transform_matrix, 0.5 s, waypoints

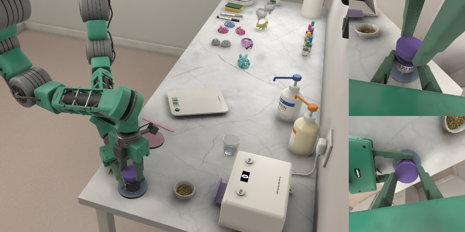R 406 -329 913, 0 0 -100, 95 -32 0, 52. L 410 -332 874, 69 -64 -36, -68 -73 0, 52. Camera 764 -996 1688, -26 75 -60, 94 34 1
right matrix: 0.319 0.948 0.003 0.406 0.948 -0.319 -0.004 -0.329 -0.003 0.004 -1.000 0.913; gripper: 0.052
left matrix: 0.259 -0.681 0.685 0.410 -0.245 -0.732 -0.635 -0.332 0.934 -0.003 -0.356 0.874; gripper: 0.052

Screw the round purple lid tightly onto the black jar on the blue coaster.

right matrix: 0.319 0.948 0.002 0.406 0.948 -0.319 -0.003 -0.329 -0.003 0.003 -1.000 0.908; gripper: 0.038
left matrix: 0.259 -0.681 0.685 0.410 -0.246 -0.732 -0.635 -0.332 0.934 -0.004 -0.357 0.873; gripper: 0.038
